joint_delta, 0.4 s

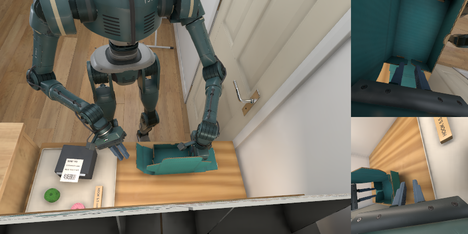R joints 0 25 -27 115 20 -58 58, 441 -119 77, 60 36 -72, -20 -80 -56, 18. L joints 43 21 -48 74 43 -93 -69, 516 166 61, 1 0 -100, -97 23 -1, 28. Torso joints 494. Base. Camera 763 -159 875, -46 32 -83, 36 92 16

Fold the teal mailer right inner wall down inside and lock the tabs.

R479491501446525605484500 L496497496488498508496501 B500500500
